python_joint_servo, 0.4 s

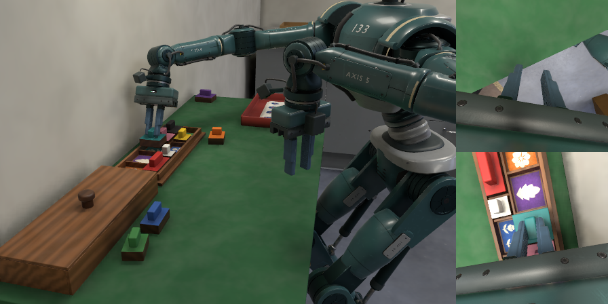R joints 82 21 -85 57 -83 67 -36, 629 -75 71, 15 40 -90, 93 -36 0, 15. L joints 82 82 -73 129 95 -97 -13, 329 329 140, 0 -1 -100, -87 -50 1, 31. Torso joints 315. Base. Camera 547 1057 490, -10 -91 -40, -99 11 0
right.servo_j([1.435, 0.363, -1.478, 1.003, -1.447, 1.169, -0.626])
right.gripper.move(0.015)
left.servo_j([1.427, 1.432, -1.274, 2.247, 1.660, -1.701, -0.232])
left.gripper.move(0.031)
torso.move(0.315)
base.move(0.000, 0.000, 0.000)

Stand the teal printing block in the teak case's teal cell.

right.servo_j([1.418, 0.359, -1.482, 0.994, -1.451, 1.153, -0.635])
right.gripper.move(0.000)
